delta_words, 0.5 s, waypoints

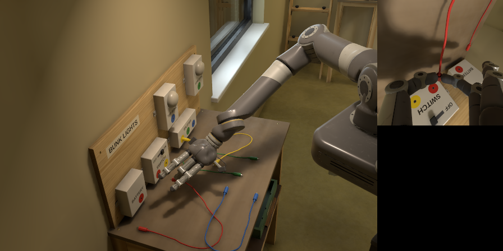R -101 915 1006, -70 66 -29, -29 -62 -72, 5, tips 0 -17 159, 30 105 172, 0 12 161, -30 99 174. Camera 976, -4 56 83, 100 7 0

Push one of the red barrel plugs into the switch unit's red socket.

R left 16 down 11 away 18 tipnear 3 tipleft 1 close 5t500521486m500469477r500495502
